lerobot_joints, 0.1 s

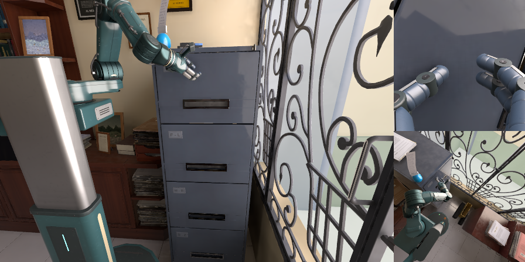R joints 45 81 20 116 77 78 5, 157 -459 1346, 78 -55 -30, -56 -39 -73, 26, tips 0 -17 120, 10 23 123, -10 23 123. Torso joints 927. Camera -601 -536 1357, 94 9 -33, 9 -100 -2
{"j1.pos": 44.7, "j2.pos": 81.4, "j3.pos": 20.0, "j4.pos": 116.5, "j5.pos": 77.0, "j6.pos": 78.0, "j7.pos": 4.6, "grip.pos": 24, "thumb_x.pos": 0.0, "thumb_y.pos": -17.4, "thumb_z.pos": 119.9, "index_x.pos": 9.7, "index_y.pos": 22.6, "index_z.pos": 122.9, "middle_x.pos": -9.7, "middle_y.pos": 22.6, "middle_z.pos": 122.9, "t1.pos": 927.1}

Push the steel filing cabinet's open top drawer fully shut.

{"j1.pos": 44.6, "j2.pos": 81.3, "j3.pos": 21.3, "j4.pos": 116.2, "j5.pos": 78.3, "j6.pos": 78.5, "j7.pos": 1.7, "grip.pos": 27, "thumb_x.pos": 0.0, "thumb_y.pos": -19.4, "thumb_z.pos": 121.9, "index_x.pos": 9.7, "index_y.pos": 19.5, "index_z.pos": 122.9, "middle_x.pos": -9.7, "middle_y.pos": 19.6, "middle_z.pos": 122.9, "t1.pos": 926.8}
